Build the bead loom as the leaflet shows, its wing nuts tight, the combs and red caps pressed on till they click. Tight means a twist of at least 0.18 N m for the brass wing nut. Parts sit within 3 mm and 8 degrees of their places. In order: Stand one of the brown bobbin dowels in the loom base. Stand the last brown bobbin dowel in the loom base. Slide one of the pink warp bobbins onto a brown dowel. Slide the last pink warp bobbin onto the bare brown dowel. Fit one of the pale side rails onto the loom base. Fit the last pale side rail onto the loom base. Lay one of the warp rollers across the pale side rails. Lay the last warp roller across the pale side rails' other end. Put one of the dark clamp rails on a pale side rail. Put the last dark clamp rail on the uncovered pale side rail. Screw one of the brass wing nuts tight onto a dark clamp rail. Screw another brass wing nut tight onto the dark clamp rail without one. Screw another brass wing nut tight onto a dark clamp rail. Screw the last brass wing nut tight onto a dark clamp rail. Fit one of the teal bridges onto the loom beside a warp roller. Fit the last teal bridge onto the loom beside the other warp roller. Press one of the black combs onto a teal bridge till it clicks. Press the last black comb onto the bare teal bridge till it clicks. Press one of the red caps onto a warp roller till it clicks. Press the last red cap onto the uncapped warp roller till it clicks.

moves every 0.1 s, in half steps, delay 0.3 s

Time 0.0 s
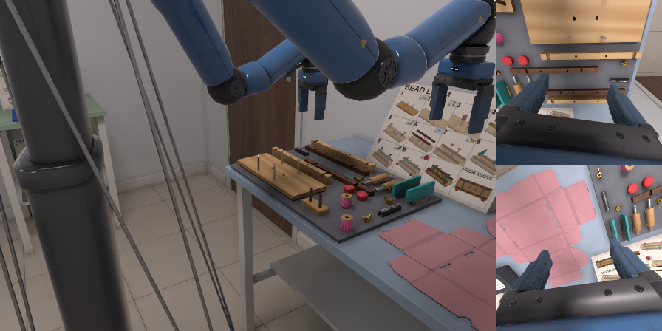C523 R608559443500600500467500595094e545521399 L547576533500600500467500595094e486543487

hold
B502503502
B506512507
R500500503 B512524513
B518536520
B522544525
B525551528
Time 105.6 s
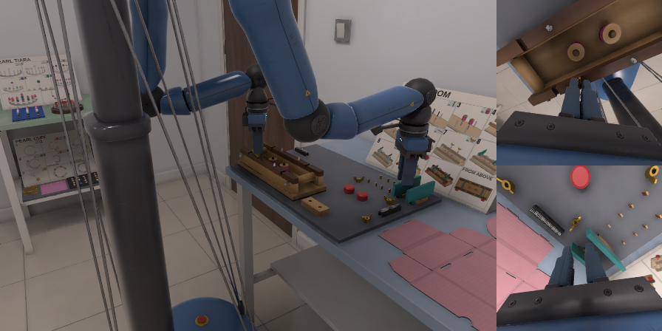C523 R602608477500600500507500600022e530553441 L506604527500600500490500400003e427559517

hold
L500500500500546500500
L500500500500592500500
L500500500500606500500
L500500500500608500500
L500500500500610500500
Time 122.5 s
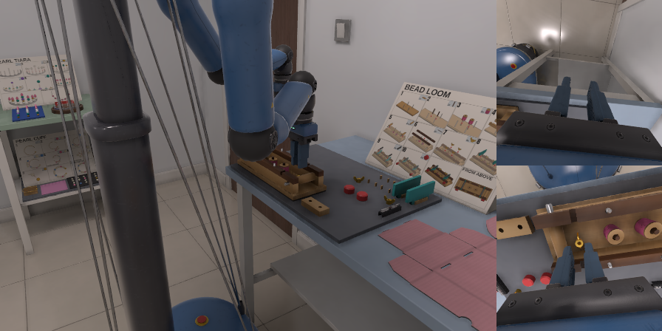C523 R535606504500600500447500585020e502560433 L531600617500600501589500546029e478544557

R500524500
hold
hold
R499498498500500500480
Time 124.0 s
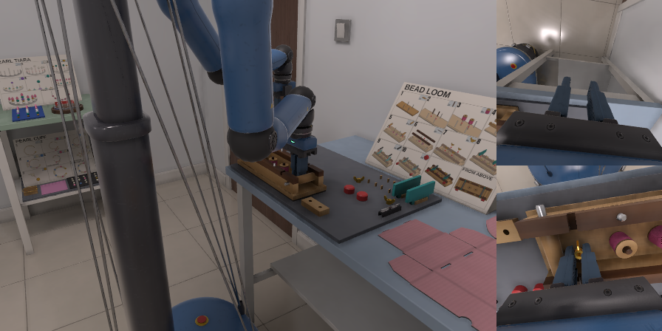C523 R535616504500600500446500584014e501560432 L531600617500600501589500546029e478544557

R499458516517508530500
R501464520517508530500
R500468522515506531500
R501470524515506531500 L501498497499500498491
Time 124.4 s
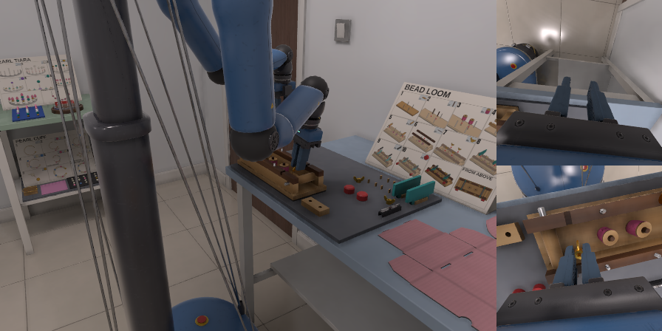C523 R534607506483598510451482585014e502560432 L531600617500600501589500546029e478544557

R503472525517508532500 L502494486497502493500
R503474525517508532500 L503488470492504488500
R503472525517508530500 L504480454489508481500
R505472524517508530500 L507474441485510474500
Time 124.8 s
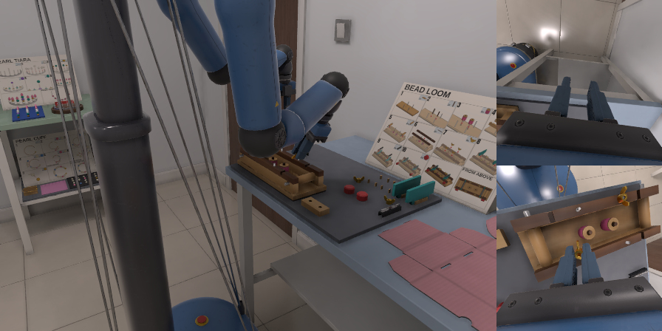C523 R534600511461589523462462584014e506559436 L532599617501600500589499546029e478544557

R505472524517508530500 L510472433482510471500
R505472524517508530500 L509470431481510469500
R505470524517508530500 L509470431481510469500
R505470524517508532500 L509470431481512469500
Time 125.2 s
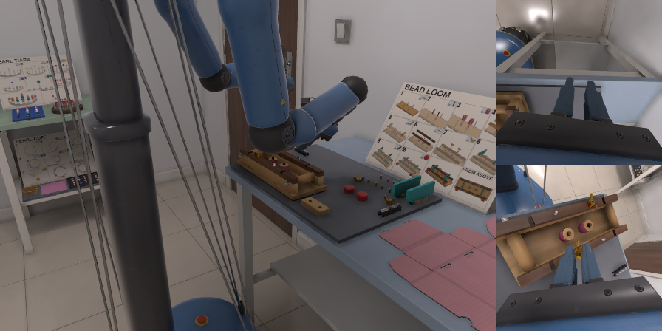C523 R536594517444574537478444580014e511558439 L533595606517598490591488541020e472549552

R508470525517508532500 L509470431481512469500
R508470525517506530500 L508468429479510470500
R507470523517506530500 L508466429480510472500
R507468523517508530500 L507466432482512471500
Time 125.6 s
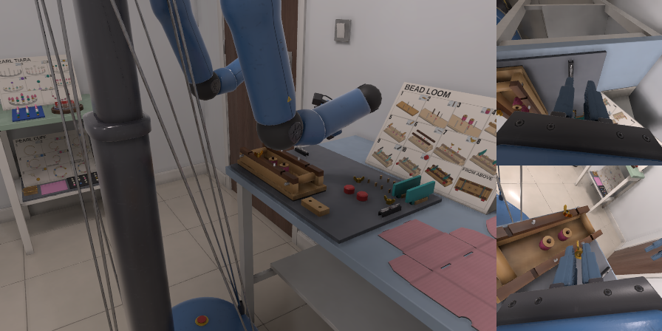C523 R537588522431553549498431572014e516557441 L535588591538589475589472536020e465553545

R509468522517508530500 L507468432481512469500
R509468522517508530500 L507468432481510469500
R509470522516508532500 L504466431481510469500
R511470523516508532500 L504464431481512469500
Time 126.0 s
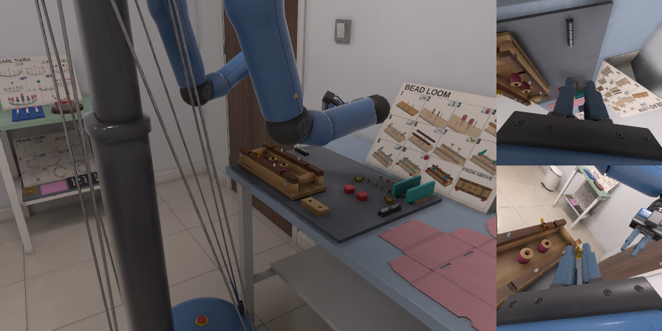C523 R539581528424530558518424563014e520556444 L537581575553574460584458534020e459557538

R510468522517508530500 L504464431481512469500
R510468522517508530500 L505464433481510469500
R512470521517508530500 L504466436482510471500
R511472519515508526500 L503468441484510472500
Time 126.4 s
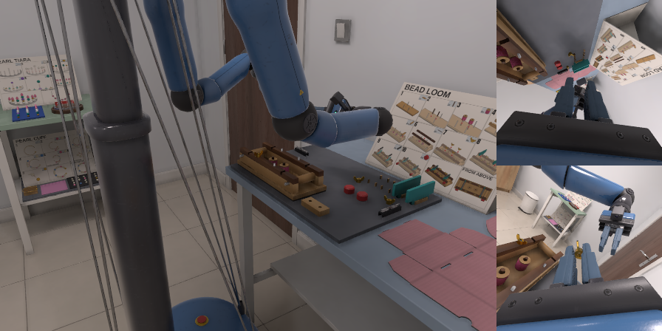C523 R541574533423503564540424552014e524554446 L538573560564554445576444534020e453559531

R510478515512506521500 L502476453487508477500
R505486511507504514500 L500482467490506485500
R503492505503502507500 L498490483
hold
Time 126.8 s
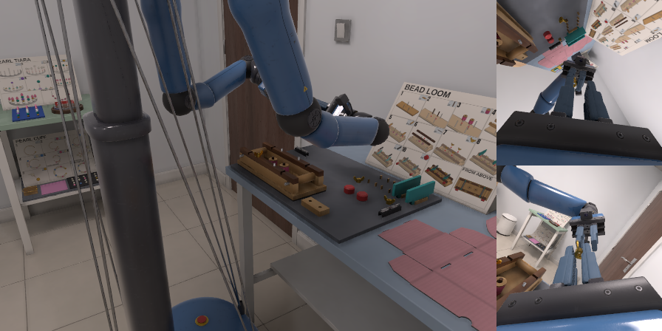C523 R543568537429480568558429540014e527552449 L539566546569532435565433536020e448560524

L500500500
hold
R499500498
hold
L505502496
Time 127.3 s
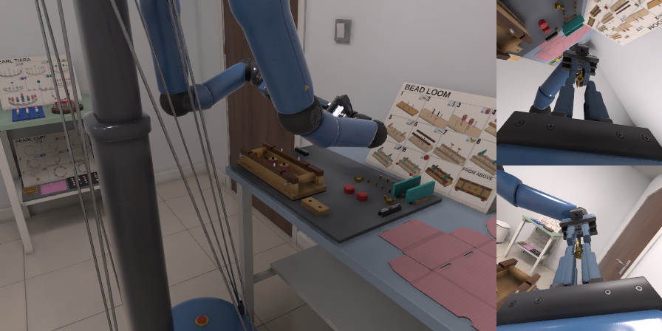C523 R544566538431475568562431538014e528552450 L539564543569527433563432537020e447560522

L514506487
L520506481500502500500
R500500500 L520506481
L515506486500502500500
hold
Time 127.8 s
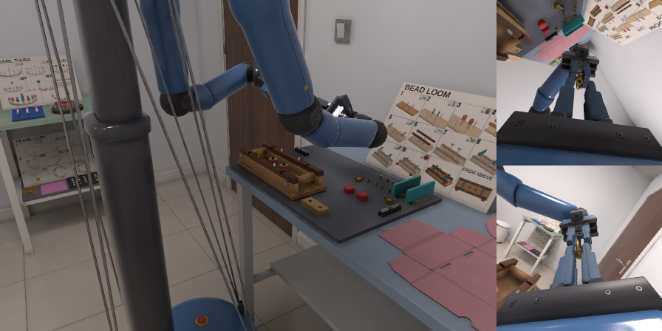C523 R544566538431475568562431538014e527552450 L541565541569527432563432537020e447560522

L502500499
L500498500500500500480
hold
hold
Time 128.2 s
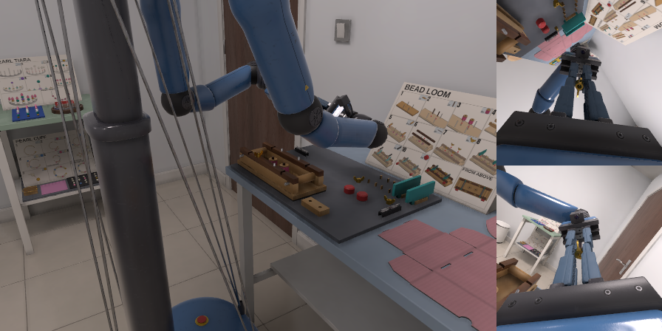C523 R544566538431475568562431538014e527552450 L543566539568527432563432536020e447560523

hold
hold
hold
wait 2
R500500500500500500512
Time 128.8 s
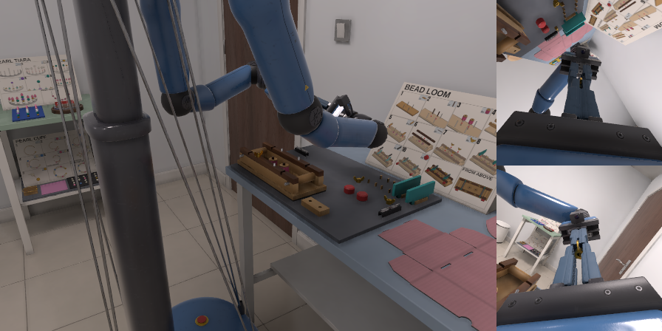C523 R544566538431475568562431537014e527552450 L543566539568527432563432536002e447560523

hold
hold
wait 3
R505502493
R519508480497500499500
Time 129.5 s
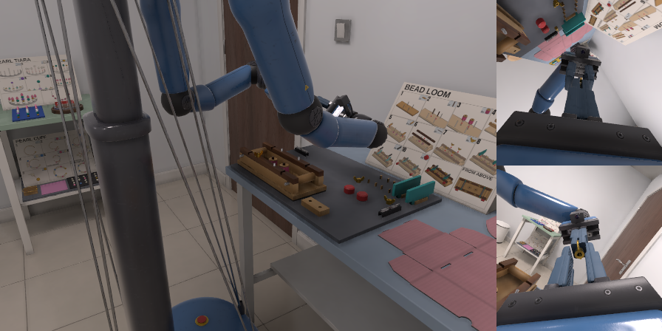C523 R544566538431475568562431537026e528552450 L544566539568527432563432536002e447560523

R529516473493500495500 L495500504501498502500
R532524474487500486500 L487502511503496505500
R529530477480500481500 L483508511504492513500
R523530482476500478500 L485516505508488521500
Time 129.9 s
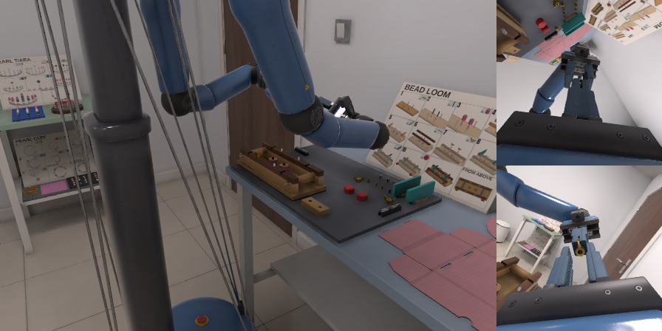C523 R547568535431476568562431539026e529552449 L543566539568527432563432536002e447560523

R520532486474500475500 L488524499510484526500
R521532488473500475500 L489526496509482529500
R521530488473502475500 L487526495510482531500
R520532486474502475500 L488528497510482531500
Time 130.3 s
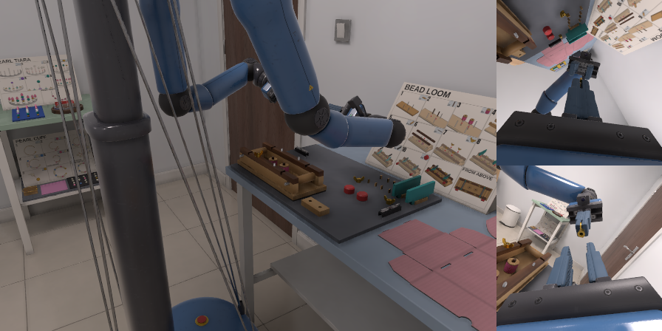C523 R552573531429494570553430548026e531551448 L541568541569536437567437538002e445560521

R522532485474502475500 L488528497510482531500
R523532487474500475500 L486528498511482532500
R522532485473500475500 L486528498511480532500
R523530484473502475500 L485528496510480531500
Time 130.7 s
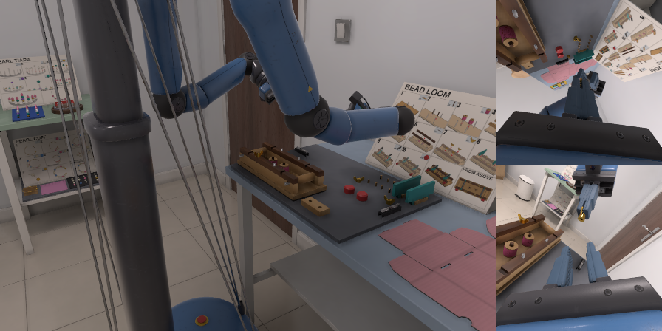C523 R558582528432525569539433563026e531552446 L538575540566558452575452544002e441560516

R523530484474502475500 L483526497512482530500
R523530484475500476500 L483526497512482530500
R523530484475500476500 L485524496510482531500
R523528484474502475500 L483524497511482532500
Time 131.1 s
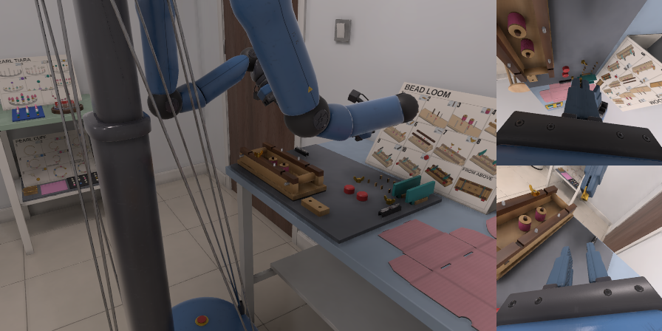C523 R562588525439548563528440574026e530552446 L535581540557574465578465552002e439560516

R524528482473502475500 L484526499511482532500
R524528482473500475500 L483526497510482531500
R525528483474500475500 L483526497510482531500
R527528482474502475500 L484528499510482531500
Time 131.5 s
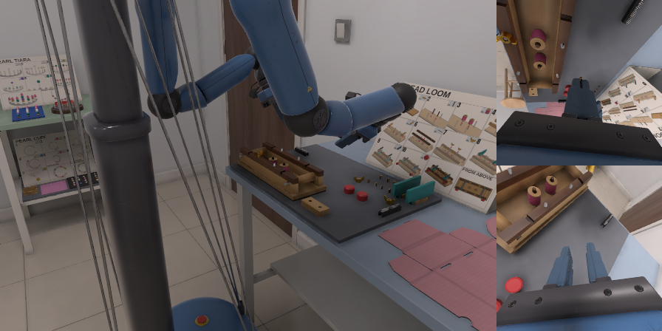C523 R567595521450570552519451585026e530552447 L531586539541589479577478560002e439560517

R526526481474502475500 L486532498510482531500
R524526482474500475500 L488536499510482531500
R523530482473500475496 L489534501509484527500
R522534485473502475500 L492526502507488519500
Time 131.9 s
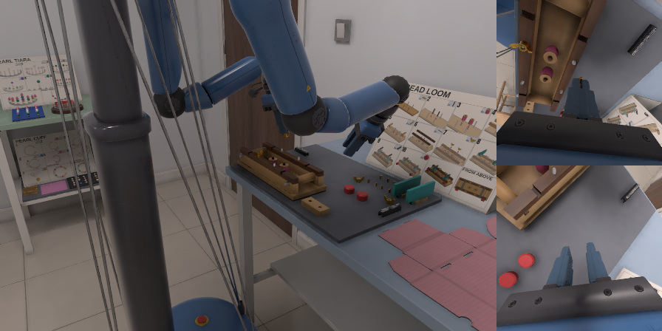C523 R574602517468588534511468594026e529552449 L527594539518598493570492571002e445560519

R520536486475502476500 L496516500503468512500
R515538486475500476500 L498506501500428504500
R511534490479500479500 L500500500500402500500
R505528496485500483500 L500500500500394500500
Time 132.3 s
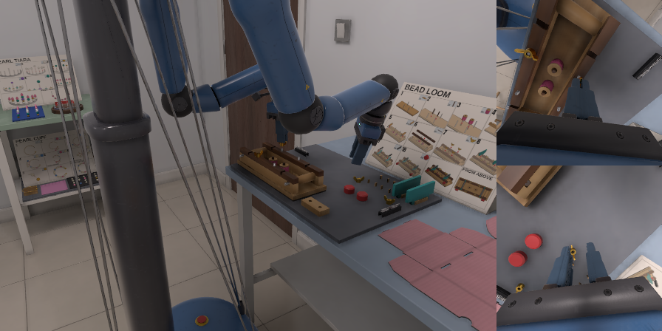C523 R579608513483597517507484598026e528552451 L525600539502600500563499577002e448560520

R501520497491500491500 L499500498500392500500
R499508498496500497500 L500500500499392498500
R502500499 L500500500499392498500
L500498500500392500500
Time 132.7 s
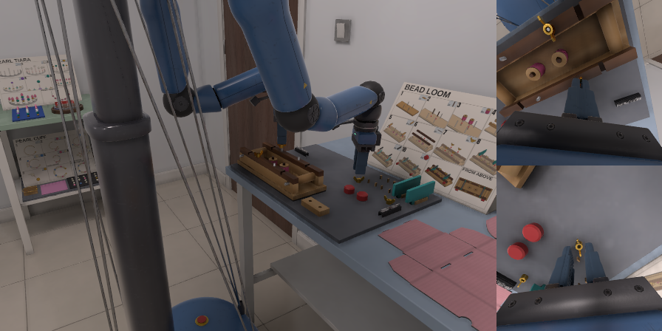C523 R581616511499600501506499600022e526551454 L525601539500600500492500600002e449560520

L499498498500390500500
L500500500500392500500
L500500500500418500500
L500500500500460500500
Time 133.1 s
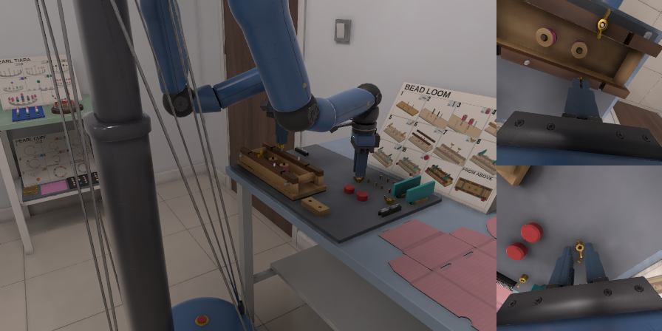C523 R581617511500600500506500600022e526551454 L525601539500600500427500569002e449560520

hold
hold
hold
hold
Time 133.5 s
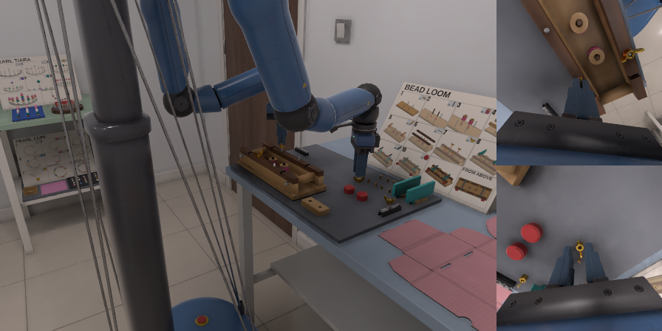C523 R581617511500600500506500600022e526551454 L525601539500600500401500516002e449560520

L500506500
L501512497
L501514497
L500514500
hold
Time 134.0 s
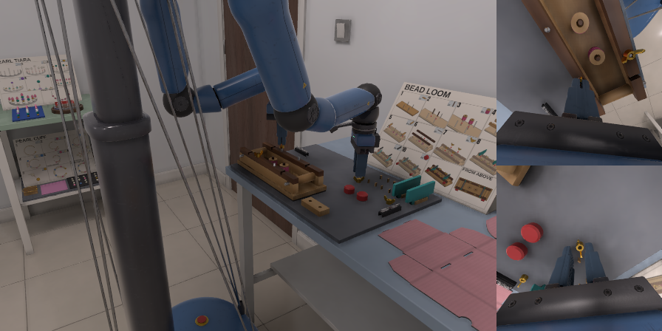C523 R581617511500600500506500600022e526551454 L525602539500600500401500517002e449560520

hold
hold
L500504500
L501500502
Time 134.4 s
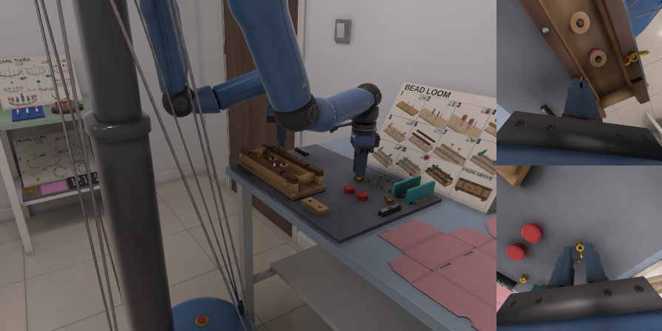C523 R581617511500600500506500600022e526551454 L525603539500600501401500517002e449560520

hold
L504500503
hold
L503502501
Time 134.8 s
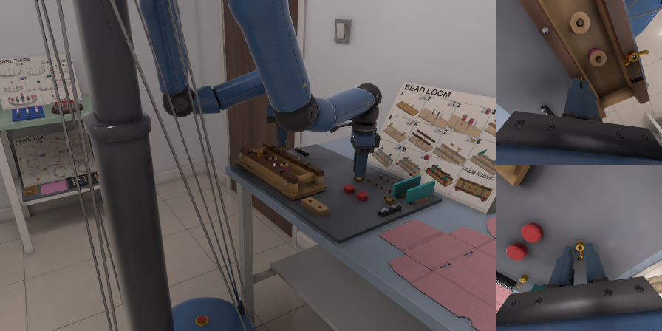C523 R581617511500600500506500600022e526551454 L525603539500600501401500517002e449560520

L500502500
L500504500
hold
hold
L497502499
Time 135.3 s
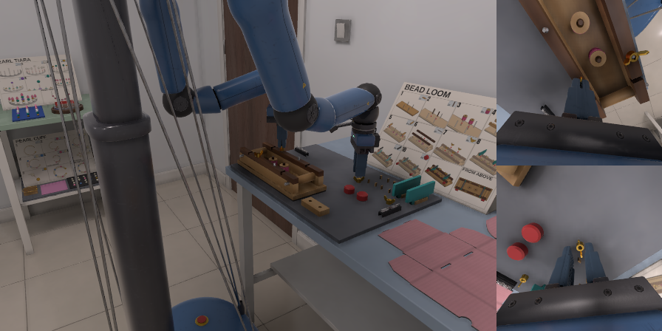C523 R581617511500600500506500600022e526551454 L525603539500600501401500517002e449560520

L497500499
L496500500
hold
hold
L497502499
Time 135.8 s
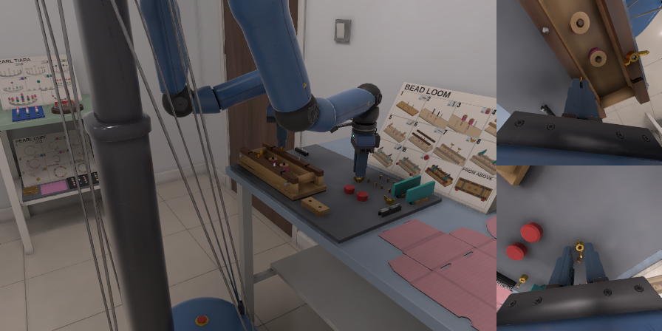C523 R582617511500600500506500600022e526551454 L525603539500600500401500517002e448560520

hold
L500504500
hold
hold
hold
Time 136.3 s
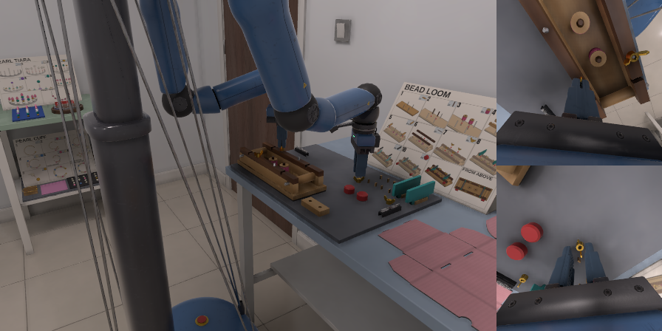C523 R581617511500600500506500600022e526551454 L525603539500600501401500517002e449560520

L501502497
L501500497
L502500495
hold
hold
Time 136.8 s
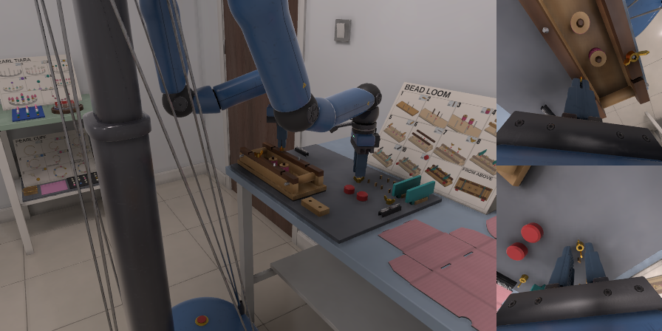C523 R581617511500600500506500600022e526551454 L525603539500600501401500517002e449560520

L501502497
hold
L500504500
hold
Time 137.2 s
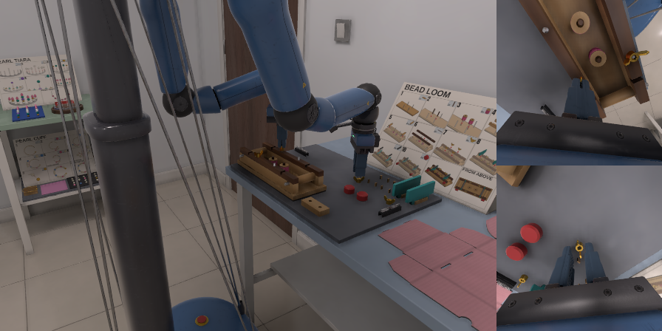C523 R581617511500600500506500600022e526551454 L525603539500600501401500517002e449560520

hold
hold
L500502500
R500500500 L503500501
L504500503
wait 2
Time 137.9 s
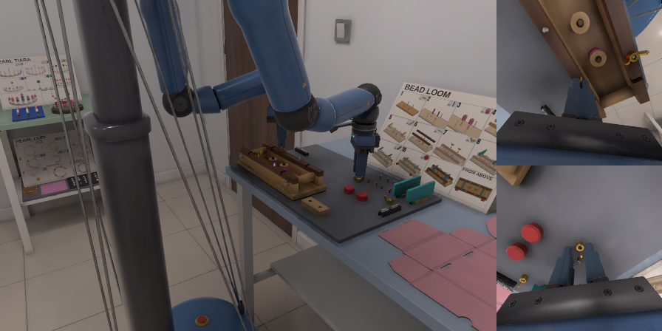C523 R581617511500600500506500600022e526551454 L525603539500600501401500517002e449560520

L503502501
hold
L500504500
hold
hold
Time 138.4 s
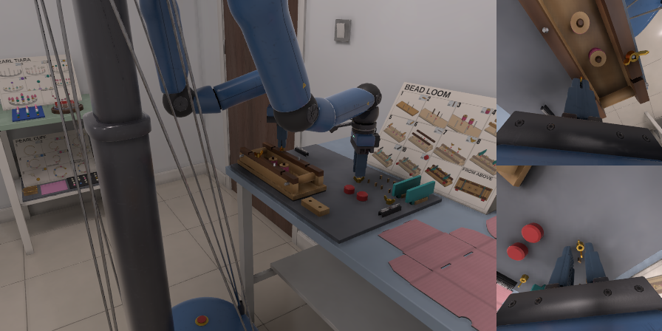C523 R581617511500600500506500600022e526551454 L525603539500600500401499517002e449560520

L497502499
L497500499
L496500500
L494500501
L496500500
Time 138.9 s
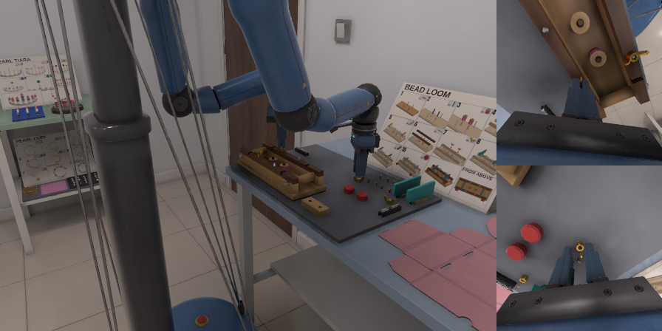C523 R581617511500600500506500600022e526551454 L525603539500600500401500517002e449560520

L497502499
hold
L500504500
hold
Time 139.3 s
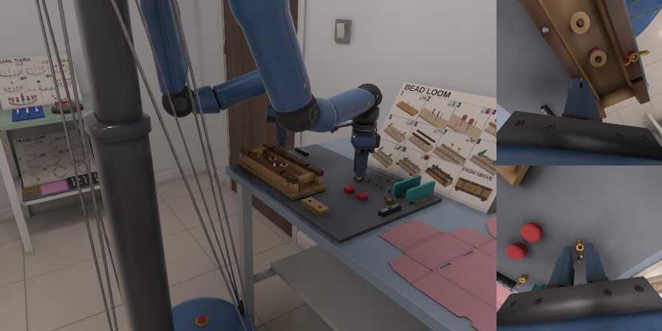C523 R581617511500600500506500600022e526551454 L525603539500600500401500517002e449560520

hold
hold
L501502497
L500500496
L502500495
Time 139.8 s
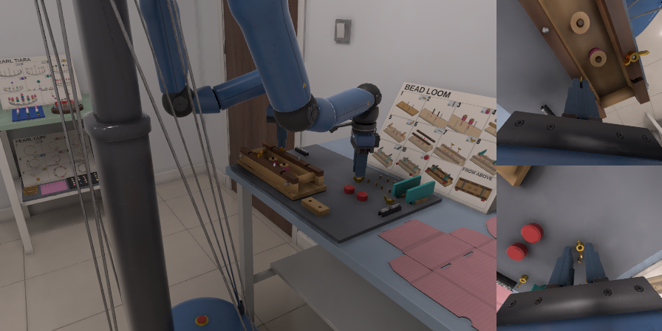C523 R581617511500600500506500600022e526551454 L525603539500600500401500517002e449560520

hold
hold
hold
L501502497
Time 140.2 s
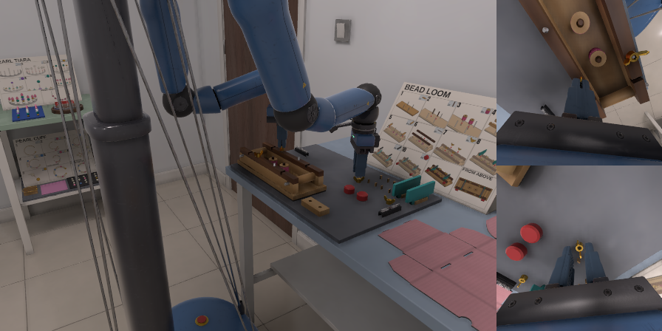C523 R581617511500600500506500600022e526551454 L525603539500600501401500517002e449560520

L500504500
hold
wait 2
L499504498500544500500
L499504498500590500500
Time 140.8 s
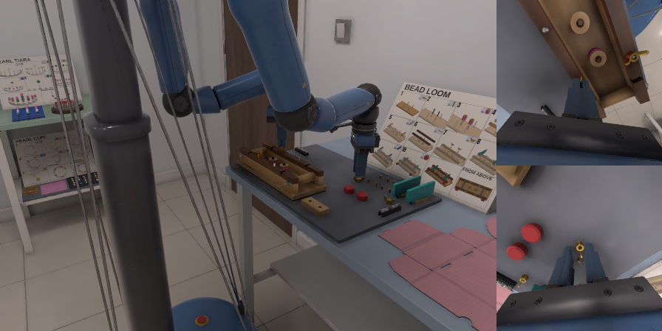C523 R581617511500600500506500600022e526551454 L525603539500600501401500517002e449560520

L499504498500606500500
L499504498500608500500
L499504498500608500500
L499504498500606500500
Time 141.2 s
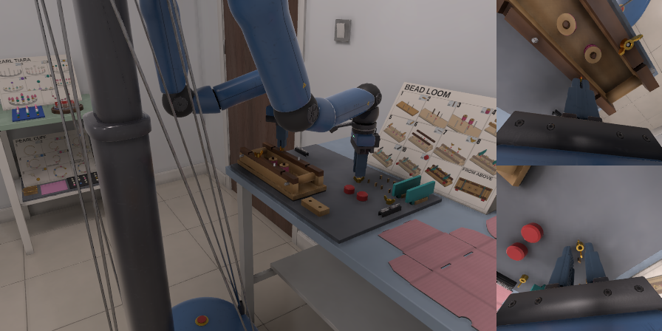C523 R581617511500600500506500600022e526551454 L525603539500600501417500556002e449560520

L500504500500606500500
L500502500501608502500
L500502500501608502500
L499502498500608500500
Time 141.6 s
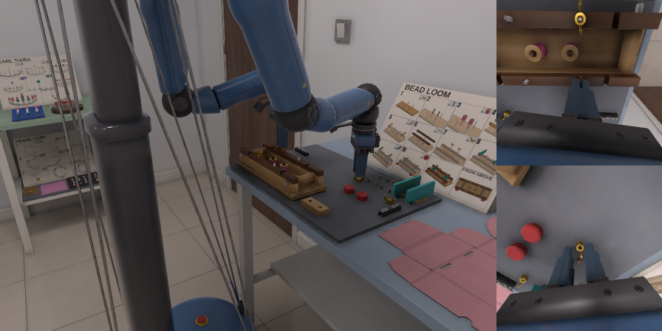C523 R581617511500600500506500600022e526551454 L525604539501600500484500599002e449560520

L500502500500608500500
L500502500501608502500
L500502500500606500500
L500502500500606500500
